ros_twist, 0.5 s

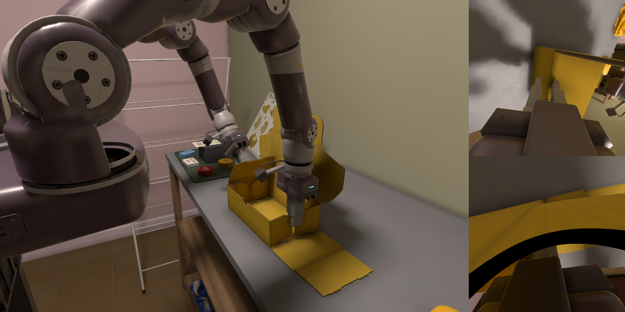R 474 -110 903, 1 0 -100, -9 -100 0, 3. L 490 127 943, 8 -62 -78, -6 -79 62, 22. Base. Camera 59 -542 1272, 47 82 -33, 86 -51 -3

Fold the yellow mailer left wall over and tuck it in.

right_twist: {linear: {x: 0.000, y: 0.000, z: 0.000}, angular: {x: 0.00, y: 0.00, z: 0.00}}
right_gripper: {position: 0.000}
left_twist: {linear: {x: -0.003, y: -0.020, z: -0.010}, angular: {x: 0.01, y: 0.00, z: 0.00}}
left_gripper: {position: 0.022}
cmd_vel: {linear: {x: 0.000, y: 0.000}, angular: {z: 0.000}}
